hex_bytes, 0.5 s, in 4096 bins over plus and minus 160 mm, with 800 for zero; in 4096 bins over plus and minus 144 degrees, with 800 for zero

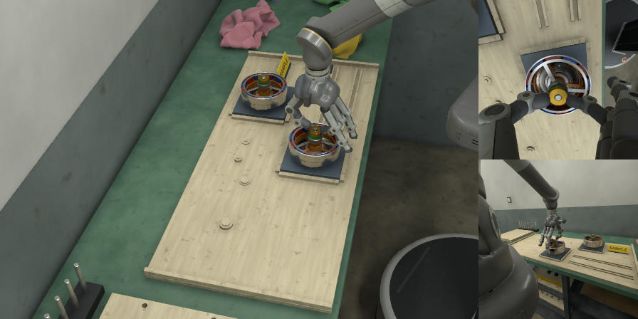R 143 1058 1276, 0 100 0, 88 0 -48, 26, tips 0 -25 158, 30 95 177, 0 23 161, -30 103 174. Camera 1174, -4 67 74, 100 6 0

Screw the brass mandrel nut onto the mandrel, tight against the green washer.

7FF8008047FF7FD54DC718007B380B8008CE78C80085B80D80087B7B2
